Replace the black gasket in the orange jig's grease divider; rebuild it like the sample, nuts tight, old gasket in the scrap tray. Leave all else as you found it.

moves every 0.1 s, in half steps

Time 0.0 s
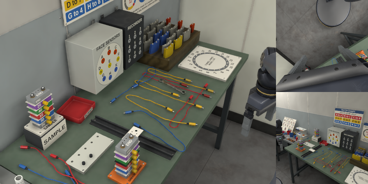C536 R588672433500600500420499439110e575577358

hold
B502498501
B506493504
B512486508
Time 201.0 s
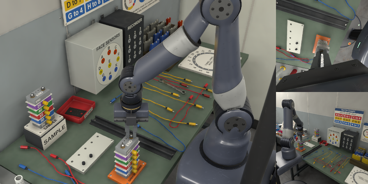C536 R492699451500600500600500491012e547576445

R500500500498608502500
R500500500500606502500
R500500500500606500500
R500500500500606502500
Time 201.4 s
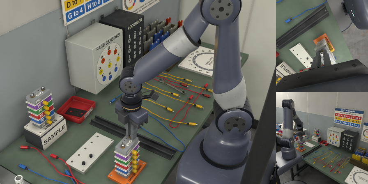C536 R492699451500600500562500421012e547576445

R500500500500604502500
R500500500498604502500
R500500500498608502500
R500500502500608502500
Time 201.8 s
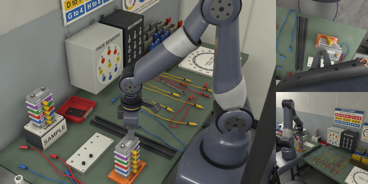C536 R492699450500600500486500401012e547576445

R500500502500606500500
R500500502500606502500
R500500502500608502500
R500500502500604502500
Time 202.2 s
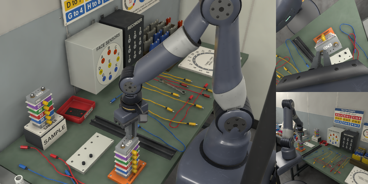C536 R492699450500600500426500433012e547576445

R500500502500606502500
R500500502500606502500
R500500502500606502500
R500500502500606502500
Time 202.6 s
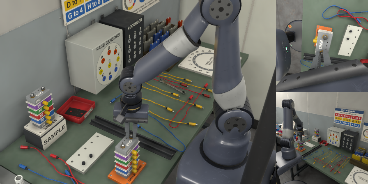C536 R492699450500600500400500508012e547576445

R502500502500604502500
R502500502500604502500
R502500502500606502500
R502500502500606502500
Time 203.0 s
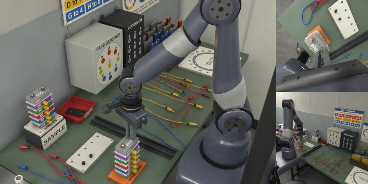C536 R492699450500600500444500583012e547576445

R502500502500600502500
R502500502500562500500
R502500502500520500500
hold
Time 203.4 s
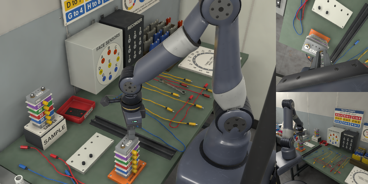C536 R492699450500600500479500598012e547576445

hold
R502500502500500500510
R502500502500500500508
hold
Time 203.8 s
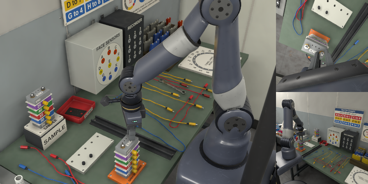C536 R492699451500600500479500598020e547577445

hold
R502500500500492500500
R502500500500456500500
R500498500500416500500
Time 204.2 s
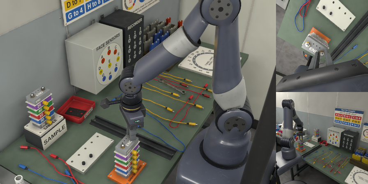C536 R492699451500600500457500590020e547577445

R500498500500398500500
R502500500500398500500
R502500500500396500500
R502498500500396500500
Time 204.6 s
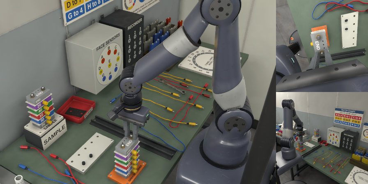C536 R492699450500600500406500534020e547576445

R500498500500394500500
R502500502500396500500
R502500502500396500500
R502500500500398500500
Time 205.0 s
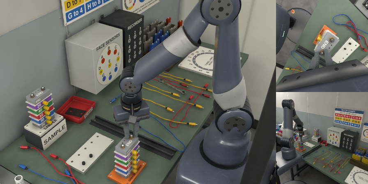C536 R492699451500600500409500458020e547576445

R500498500502398500500
R500498500502396500500
R502500500500396498500
R502500502500398498500
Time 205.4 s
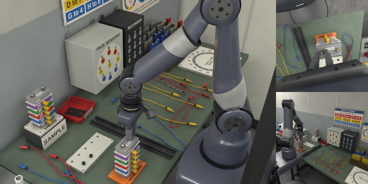C536 R492699450500600500457500410020e547576445

R502500502500398500500
R502500500500406500500
R502500500500438500500
R500498500500478500500
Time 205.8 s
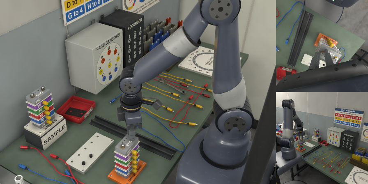C536 R492699450500600500521500402020e547577445

hold
R502500500500500500480
R502500502
hold
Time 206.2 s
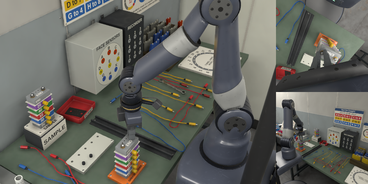C536 R492699450500600500522500402012e547577445

hold
R500498500500508500500
R500498500500544500500
R500498500500582502500
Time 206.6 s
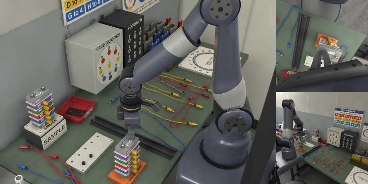C536 R492699450500600500507500400012e547577445

R500498502500600502500
R500498502500606502500
R500498502500604502500
R500498500500604502500
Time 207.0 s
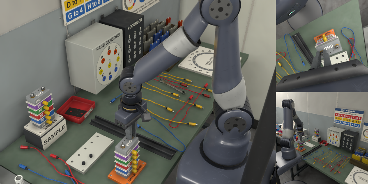C536 R492699450500600500429500429012e547577445

R500498500500604502500
R500498500500604502500
R500498500500604502500
R500498500500606502500
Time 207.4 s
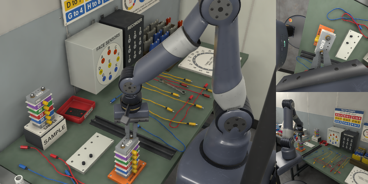C536 R492699450500600500400500501012e547577445

R500498500500602502500
R500498500500602502500
R500498502500602502500
R500498502500606502500
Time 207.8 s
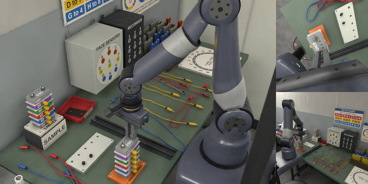C536 R492700450501600500423500563012e547577445

R500498500500606502500
R500498500500600502500
R500498500500562502500
hold
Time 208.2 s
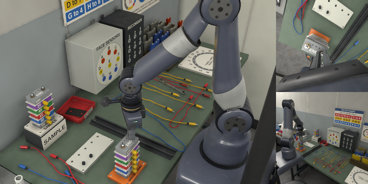C536 R492700450500600500478500598012e547577445

hold
hold
R500498502500502500510
R500498502500502500508
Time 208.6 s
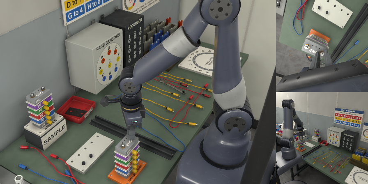C536 R492699451500600500479500598017e547577445

R502500500
hold
R502492500
R502478500
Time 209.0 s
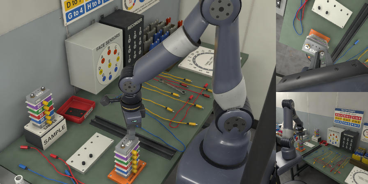C536 R492698450500600500479500598020e547576445

R510470514
R520470536500502500500
R530478567500506500500
R542490593500510500500
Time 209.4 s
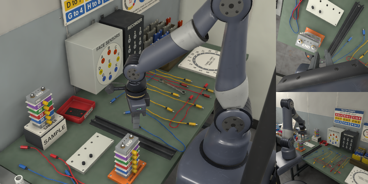C536 R495693458500600500481500598020e555575446

R551498609500512500500
R554500616500512500500
R557500620500512500500
R557500620502512498500
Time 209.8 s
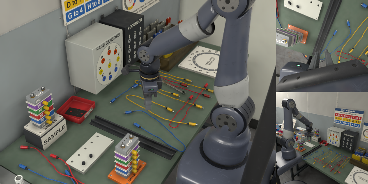C536 R508693486499600499491501600020e558575451

R555500618502512498500
R554500616502510498500
R555500620502510498500
R555500620502512498500
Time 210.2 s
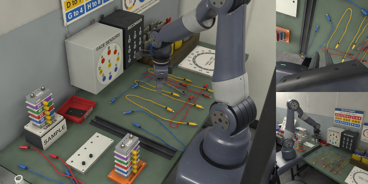C536 R520693511500600499499501600020e557576460

R555500618502512498500
R557500620502512500500
R553500618500518500500
R553500618500530498500
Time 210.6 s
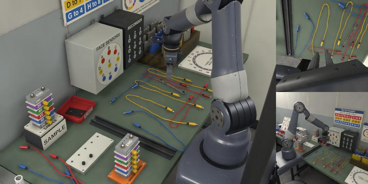C536 R532693537499600499513501599020e557580474

R553502618502546498500
R553502618502566498500
R550510611500574500500
R546528602502570500500
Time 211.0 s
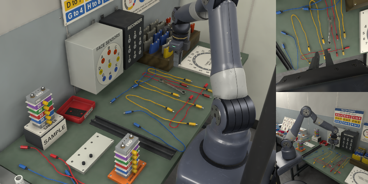C536 R542694559500600499551501586020e559588491

R536552578502554498500
R520572544502532498500
R508584522502516500500
R503588507
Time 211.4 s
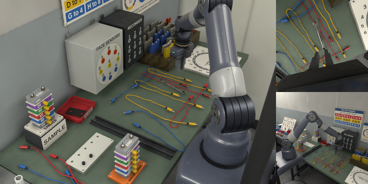C536 R547711571500600500574500568020e560599504

R500590500
R498590498
R498572498500500500500
R500550498
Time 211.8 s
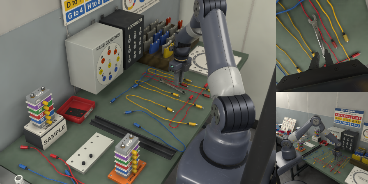C536 R547728571500600499574500567020e558608513

R500526498
R500510498
hold
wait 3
R501498496
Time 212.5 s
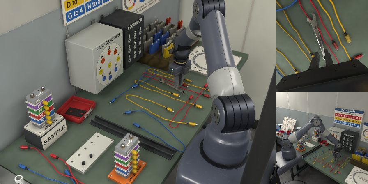C536 R547731571500600500574500568020e558610514

hold
hold
hold
R497510506
R496522511500498500500
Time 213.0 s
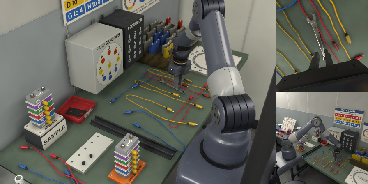C536 R547732572500600500574500568020e558610515

R496528509
R499526504
R500520500
R500514500
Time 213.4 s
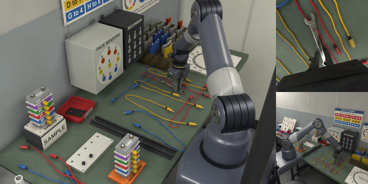C536 R546737573500600500573500568020e557615518

hold
hold
R500500498
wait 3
R500502498
hold
hold
R496500501
R491496506
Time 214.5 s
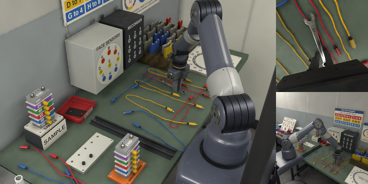C536 R546738573500600500573500568020e557616518

R485496514
R483498517
R483498517
R487498514
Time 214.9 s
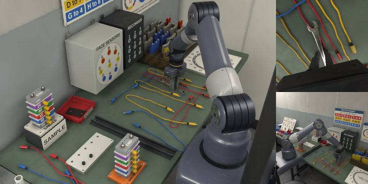C536 R542738577500600500573500568020e555618519

R492498509
hold
hold
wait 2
R500500498500500500480
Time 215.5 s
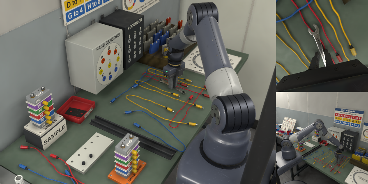C536 R541738578500600500573500568020e554619520

hold
hold
hold
R500498498
R500486498
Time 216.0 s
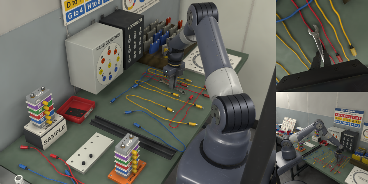C536 R541738578500600500573500568012e554619520

R502470498
R502448498
R500434498
R500442500
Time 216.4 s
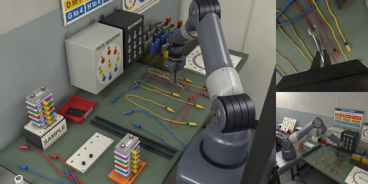C536 R541728578500600500573500568012e555613516

R500460500
R500480500
R500494498
hold
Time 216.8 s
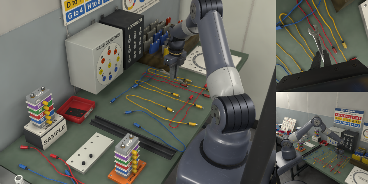C536 R541723578500600499573500568012e555610514

hold
R500486498
R500468498
R500442498
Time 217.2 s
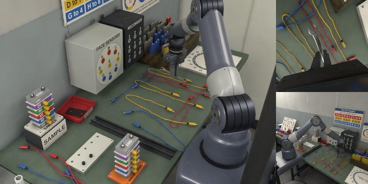C536 R541718578500600500573500568012e556609513

R500420498
R499404494500496500500
R497402485500488500500
R485416459500464500500
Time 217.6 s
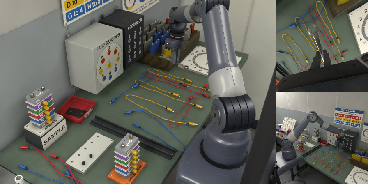C536 R541698576500600500568500574012e557599505

R474438432500440500500
R465468414500424500500
R463488404500414500500
R463498402498412500500
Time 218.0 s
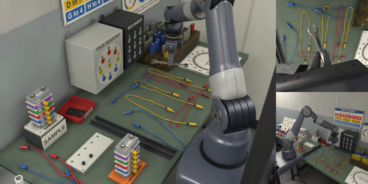C536 R533692556500600500514500599012e556588490

R461500401498412500500
R461500401500412500500
R463498404500412500500
R461498401500410500500
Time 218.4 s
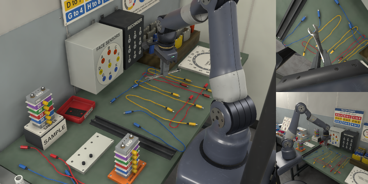C536 R524692535500600501449500586012e555582477

R461500403498412500500
R461500401498410500500
R463498404498412500500
R461498401500410500500
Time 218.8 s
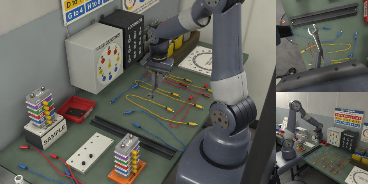C536 R516692513500600500406500535012e555578465

R461500403500412500500
R461500403498412500500
R461498403498412500500
R460498401498410500500
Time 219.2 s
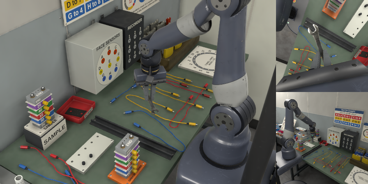C536 R507692492500600501405501468012e556575455

R460498401498410500500
R461500403498410500500
R461500403498410502500
R459498403498410502500
